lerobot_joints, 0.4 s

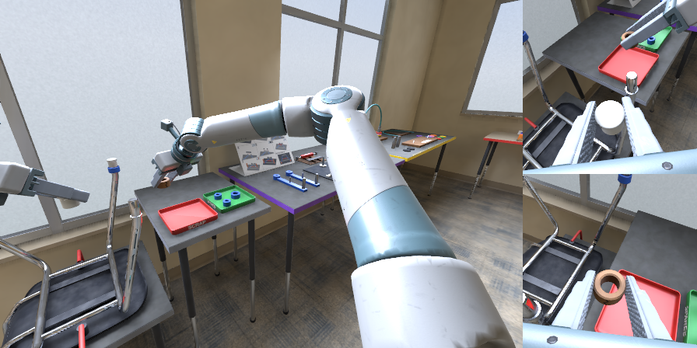R joints -49 138 46 91 -93 36 44, 823 -313 198, 74 13 -66, 17 -99 0, 43. L joints 83 11 -45 84 -111 80 5, 754 -87 248, 43 -65 -62, -83 -55 0, 36. Torso joints 453. Base. Camera 121 -67 478, 66 -66 -36, -71 -71 0
{"right_j1.pos": -49.1, "right_j2.pos": 137.9, "right_j3.pos": 46.4, "right_j4.pos": 91.3, "right_j5.pos": -93.0, "right_j6.pos": 36.0, "right_j7.pos": 44.2, "right_grip.pos": 33, "left_j1.pos": 82.6, "left_j2.pos": 11.3, "left_j3.pos": -45.3, "left_j4.pos": 83.6, "left_j5.pos": -111.1, "left_j6.pos": 80.0, "left_j7.pos": 5.2, "left_grip.pos": 28, "t1.pos": 452.5, "forward.pos": 0.0, "left.pos": 0.0, "turn_left.pos": 0.0}

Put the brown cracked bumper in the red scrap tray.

{"right_j1.pos": -57.2, "right_j2.pos": 136.7, "right_j3.pos": 42.2, "right_j4.pos": 87.1, "right_j5.pos": -102.4, "right_j6.pos": 28.4, "right_j7.pos": 51.0, "right_grip.pos": 25, "left_j1.pos": 82.7, "left_j2.pos": 11.3, "left_j3.pos": -45.3, "left_j4.pos": 83.6, "left_j5.pos": -111.0, "left_j6.pos": 80.0, "left_j7.pos": 5.2, "left_grip.pos": 0, "t1.pos": 452.5, "forward.pos": 0.0, "left.pos": 0.1, "turn_left.pos": 0.0}
